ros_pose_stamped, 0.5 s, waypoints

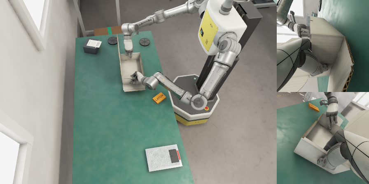R 659 -129 50, 2 8 -100, 6 99 8, 1, tips 16 37 134, 19 57 133, 7 51 67, -11 46 60. L 686 123 37, 72 -15 -68, 10 99 -12, 0, tips 17 -42 134, 24 -55 135, 7 -49 67, -11 -47 60. Base. Camera 789 1029 1296, -9 -53 -84, -99 16 1
right_pose: {position: {x: 0.6593, y: -0.1291, z: 0.0500}, orientation: {x: 0.033, y: 0.999, z: 0.039, w: 0.009}}
right_gripper: {position: 0.0011}
right_thumb: {thumb_x: 0.0163, thumb_y: 0.0368, thumb_z: 0.1344}
right_index: {index_x: 0.0186, index_y: 0.0572, index_z: 0.1330}
right_middle: {middle_x: 0.0069, middle_y: 0.0511, middle_z: 0.0673}
right_ring: {ring_x: -0.0108, ring_y: 0.0464, ring_z: 0.0599}
left_pose: {position: {x: 0.6862, y: 0.1225, z: 0.0369}, orientation: {x: 0.022, y: 0.916, z: -0.075, w: 0.394}}
left_gripper: {position: 0.0000}
left_thumb: {thumb_x: 0.0171, thumb_y: -0.0420, thumb_z: 0.1340}
left_index: {index_x: 0.0238, index_y: -0.0549, index_z: 0.1353}
left_middle: {middle_x: 0.0069, middle_y: -0.0490, middle_z: 0.0668}
left_ring: {ring_x: -0.0108, ring_y: -0.0466, ring_z: 0.0603}
base: {forward: 0.0000, left: 0.0000, turn_left: 0.000}

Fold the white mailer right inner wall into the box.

right_pose: {position: {x: 0.6574, y: -0.1325, z: 0.0435}, orientation: {x: 0.033, y: 0.998, z: 0.053, w: 0.001}}
right_gripper: {position: 0.0000}
right_thumb: {thumb_x: 0.0188, thumb_y: 0.0612, thumb_z: 0.1253}
right_index: {index_x: 0.0206, index_y: 0.0431, index_z: 0.1271}
right_middle: {middle_x: 0.0073, middle_y: 0.0485, middle_z: 0.0679}
right_ring: {ring_x: -0.0107, ring_y: 0.0462, ring_z: 0.0604}
left_pose: {position: {x: 0.6873, y: 0.1227, z: 0.0301}, orientation: {x: 0.024, y: 0.916, z: -0.073, w: 0.393}}
left_thumb: {thumb_x: 0.0172, thumb_y: -0.0412, thumb_z: 0.1340}
left_index: {index_x: 0.0235, index_y: -0.0557, index_z: 0.1354}
left_middle: {middle_x: 0.0074, middle_y: -0.0486, middle_z: 0.0672}
left_ring: {ring_x: -0.0108, ring_y: -0.0467, ring_z: 0.0603}
base: {forward: -0.0001, left: -0.0002, turn_left: 0.000}
